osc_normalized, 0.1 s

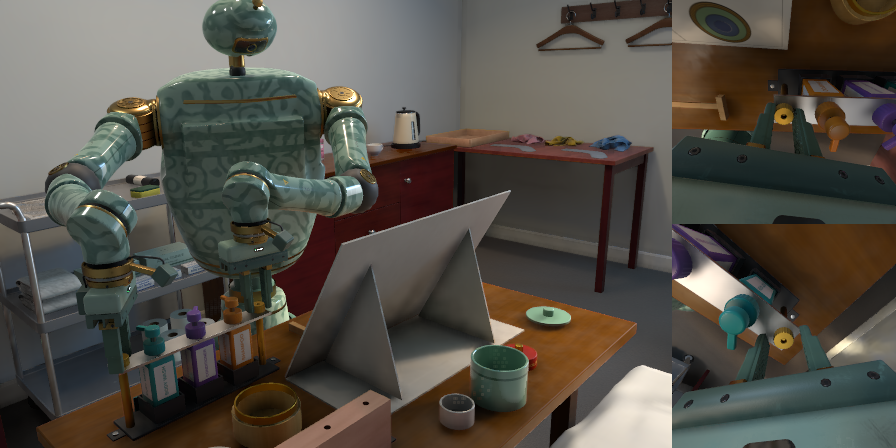R 633 -260 124, 0 -2 -100, 99 -13 0, 40. L 503 -37 126, 0 1 -100, 32 -95 -1, 23. Base. Camera 1479 -131 534, -94 23 -27, 25 97 -4

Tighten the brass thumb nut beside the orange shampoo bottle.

[0.000, 0.000, 0.000, 0.000, 0.000, 0.000, 0.27, 0.000, 0.000, 0.000, -0.002, 0.012, -0.329, 0.72, 0.000, 0.000, 0.000]
